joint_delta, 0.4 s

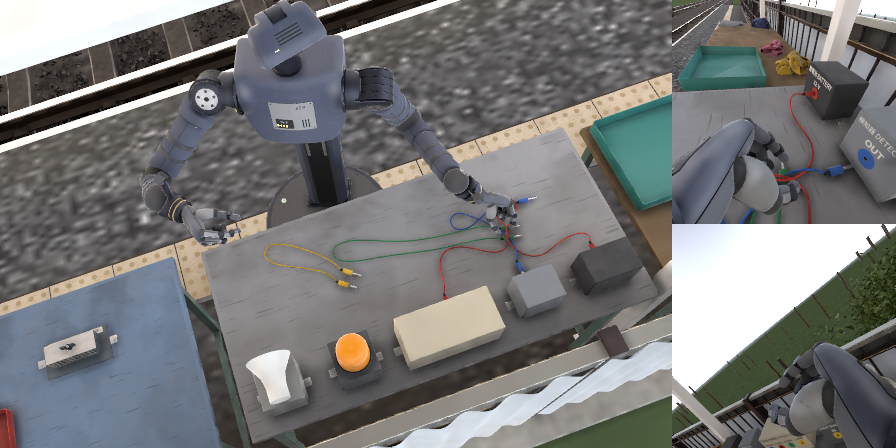R joints 36 38 -7 121 -89 53 -121, 497 -108 482, -11 99 -12, 97 13 20, 13, tips 15 27 125, 15 66 125, 6 44 74, -10 40 66, -22 39 60. L joints -20 14 39 119 -13 -70 102, 335 606 82, 61 26 -75, 39 -92 0, 14, tips 15 -26 124, 15 -67 126, 7 -44 75, -10 -41 65, -21 -39 60. Torso joints 779. Base. Camera 1136 286 1930, -40 -9 -91, -3 100 -9

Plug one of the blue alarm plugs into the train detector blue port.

R501499498498499500500499t500500500i500500500m500500500r500500501l500500501 L531512494469491504503499t500500500i500500500m500500500r500501500l500500500 B500500500
